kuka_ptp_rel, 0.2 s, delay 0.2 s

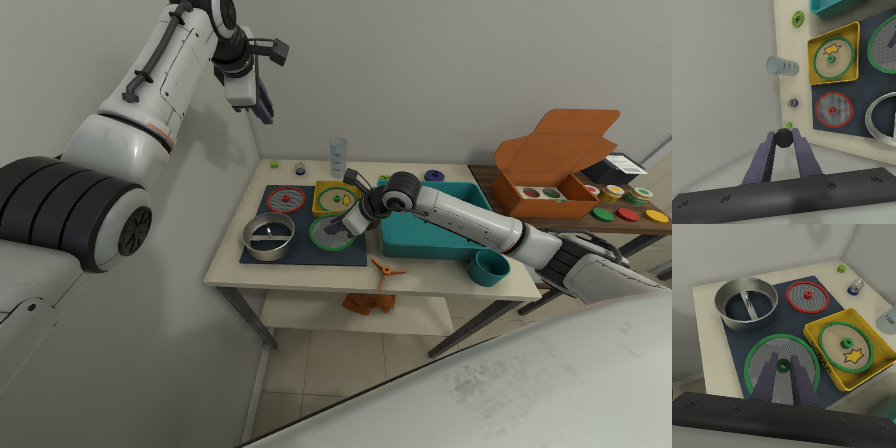R joints 36 46 -48 109 -130 61 11, 539 -150 70, 49 38 -78, 61 -80 0, 22. L joints 86 -16 -28 32 22 -76 104, 742 -51 318, 60 -22 -77, -74 21 -63, 30. Torso joints 387. Camera 144 -26 554, 62 -21 -75, -32 -95 0

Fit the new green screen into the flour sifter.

R: PTP_REL {A1 3.90, A2 -6.57, A3 -2.18, A4 -5.00, A5 -0.03, A6 1.54, A7 -2.18}
R: GRIP(0.5)
L: PTP_REL {A1 -0.02, A2 -0.01, A3 -0.03, A4 0.09, A5 -0.02, A6 -0.05, A7 0.05}
L: GRIP(0.0)
